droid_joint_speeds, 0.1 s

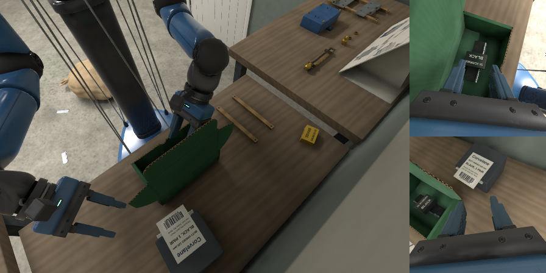R joints 15 -1 104 38 -79 120, 531 -199 144, 51 49 -70, 70 -71 1, 46. L joints -12 -4 107 31 -86 118, 438 21 120, 15 -56 -82, -97 -23 -2, 46. Torso joints 764. Base. Camera 693 -62 586, -42 26 -87, 57 82 -3

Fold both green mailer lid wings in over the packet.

[-0.13, 0.11, -0.25, 0.14, 0.39, 0.10, 0.51, 0.60, -0.41, 0.64, -0.05, -0.10, 0.13, 0.51, 0.000, 0.000, 0.000, 0.00]
